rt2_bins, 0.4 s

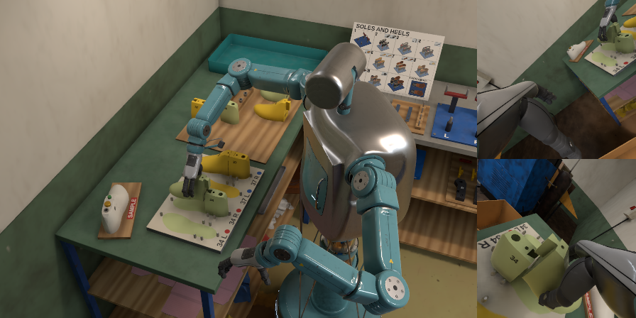R 512 -197 914, 1 -1 -100, 56 83 0, 62, tips 14 8 125, 21 82 126, 4 87 125. L 450 349 1098, 0 0 -100, -87 50 0, 96, tips 15 12 123, 21 -106 124, 4 -106 125. Base. Camera 619 1122 2246, -15 -72 -67, -97 23 -3

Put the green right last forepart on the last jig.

0 127 129 124 128 128 128 131 128 128 128 128 128 128 128 128 128 128 128 128 128 128 128 0 128 128 128 128 128 128 128 128 128 128 128 128
